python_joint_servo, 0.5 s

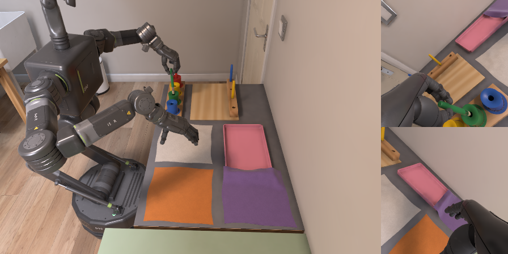R joints 100 61 -86 106 76 -66 33, 531 -262 212, 0 0 -100, 97 26 0, 96, tips 15 -12 123, 21 106 124, 4 106 125, -13 107 122, -28 104 102. L joints 71 55 -50 135 59 -102 64, 411 209 209, -1 2 -100, -100 0 1, 4, tips 15 -35 124, 24 -54 126, 6 -55 126, -10 -43 56, -22 -42 51. Torso joints 252. Base. Camera 696 -934 891, -13 73 -67, 99 14 -4
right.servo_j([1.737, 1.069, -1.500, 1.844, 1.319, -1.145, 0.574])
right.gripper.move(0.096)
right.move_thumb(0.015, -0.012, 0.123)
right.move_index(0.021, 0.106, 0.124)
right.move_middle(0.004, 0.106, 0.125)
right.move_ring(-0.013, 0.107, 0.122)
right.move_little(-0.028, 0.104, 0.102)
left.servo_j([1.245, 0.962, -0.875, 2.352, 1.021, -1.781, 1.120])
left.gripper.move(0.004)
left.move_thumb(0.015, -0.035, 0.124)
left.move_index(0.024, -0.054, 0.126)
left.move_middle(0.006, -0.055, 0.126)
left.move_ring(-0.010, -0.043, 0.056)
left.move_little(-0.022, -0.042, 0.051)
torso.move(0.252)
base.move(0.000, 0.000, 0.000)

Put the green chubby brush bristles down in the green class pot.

left.servo_j([1.187, 0.978, -0.901, 2.365, 0.958, -1.736, 1.126])
left.gripper.move(0.000)
left.move_thumb(0.017, -0.053, 0.118)
left.move_index(0.022, -0.045, 0.123)
left.move_middle(0.006, -0.046, 0.122)
left.move_ring(-0.010, -0.044, 0.056)
